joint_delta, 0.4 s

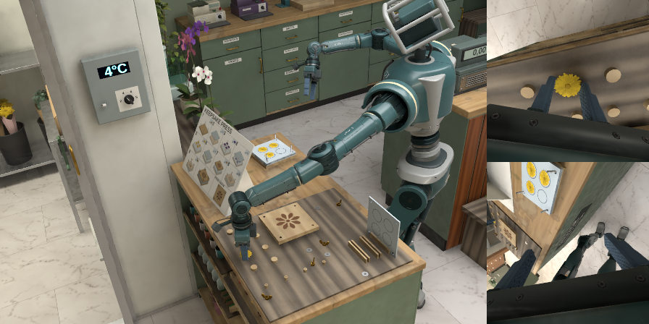R joints 93 34 -96 74 -54 74 -160, 526 -93 1069, -16 55 -82, 19 -80 -57, 110. L joints 52 71 -67 25 -82 74 -16, 324 744 890, 0 -1 -100, 55 -84 0, 39. Torso joints 474. Base. Camera -448 1700 2034, 52 -67 -54, -82 -57 -9

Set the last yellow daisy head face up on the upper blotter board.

L534565499636478556587497 B500500500
